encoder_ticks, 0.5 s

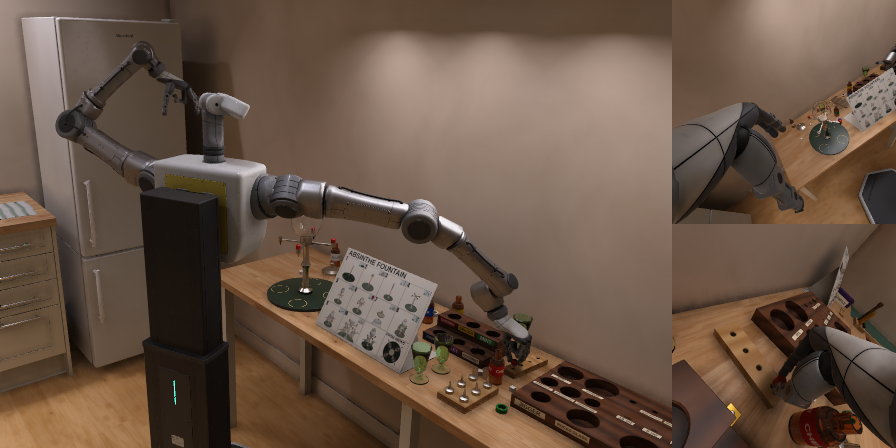R joints 42 80 -115 40 -73 29 -97, 346 -897 852, 0 0 -100, -17 -98 0, 2, tips 16 38 134, 17 65 135, 7 47 70, -11 45 62. L joints 15 106 50 115 138 -95 27, 343 350 1524, -9 -15 -98, -85 53 0, 99, tips 9 6 133, 26 -109 135, 7 -109 135, -11 -44 72. Torso joints 851. Base. Camera -1350 -1042 1782, 87 39 -30, 42 -91 3
2526,2963,734,2502,1219,2375,949,2,16,38,134,17,65,135,7,47,70,-11,45,62,2216,3254,2618,3354,3616,970,2353,99,9,6,133,26,-109,135,7,-109,135,-11,-44,72,851,0,0,2048

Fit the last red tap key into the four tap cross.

2667,3153,737,2704,1082,2386,889,0,20,71,119,24,31,119,7,48,68,-11,47,60,2216,3254,2618,3354,3616,970,2353,99,9,7,133,26,-109,135,7,-109,135,-11,-44,72,851,0,0,2048
